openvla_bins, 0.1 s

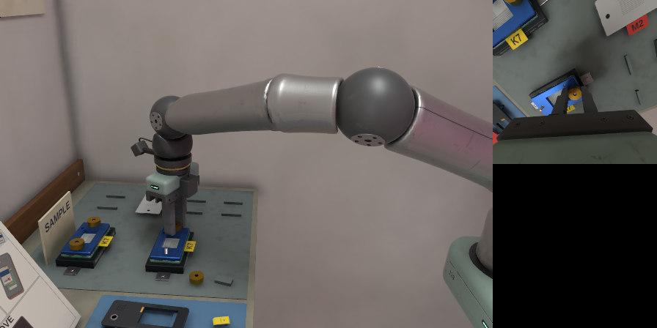R -143 122 818, -4 92 38, 45 -33 83, 25. Base. Camera 1337, 4 -92 -38

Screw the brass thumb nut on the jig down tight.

128 128 128 128 129 128 92 128 128 128
